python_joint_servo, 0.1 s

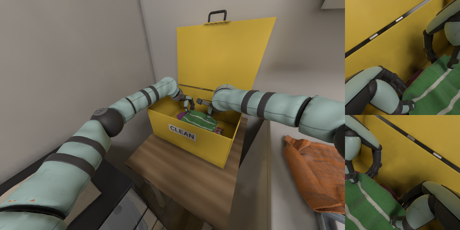R joints 116 25 -98 56 98 -57 93, 720 45 82, -1 27 -96, 99 -12 -5, 21, tips 13 23 104, 18 56 106, 3 56 106. L joints 97 43 -68 48 118 -65 20, 747 145 83, -15 -23 -96, -92 39 5, 20, tips 13 -23 105, 18 -56 105, 4 -55 105. Torso joints 120. Base. Head 20 22. Camera 244 32 473, 72 32 -62, 32 -94 -10
right.servo_j([2.018, 0.433, -1.717, 0.970, 1.707, -0.993, 1.620])
right.gripper.move(0.021)
right.move_thumb(0.013, 0.023, 0.104)
right.move_index(0.018, 0.056, 0.106)
right.move_middle(0.003, 0.056, 0.106)
left.servo_j([1.692, 0.759, -1.190, 0.830, 2.064, -1.132, 0.356])
left.gripper.move(0.020)
left.move_thumb(0.013, -0.023, 0.105)
left.move_index(0.018, -0.056, 0.105)
left.move_middle(0.004, -0.055, 0.105)
torso.move(0.120)
base.move(0.000, 0.000, 0.000)
head.move(0.348, 0.383)

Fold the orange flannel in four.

right.servo_j([2.028, 0.434, -1.734, 0.984, 1.681, -0.985, 1.643])
right.gripper.move(0.031)
right.move_thumb(0.013, 0.017, 0.104)
right.move_index(0.018, 0.062, 0.105)
right.move_middle(0.003, 0.062, 0.105)
left.servo_j([1.690, 0.762, -1.187, 0.836, 2.052, -1.111, 0.347])
left.gripper.move(0.030)
left.move_thumb(0.013, -0.017, 0.105)
left.move_index(0.018, -0.062, 0.105)
left.move_middle(0.004, -0.061, 0.105)
head.move(0.346, 0.383)
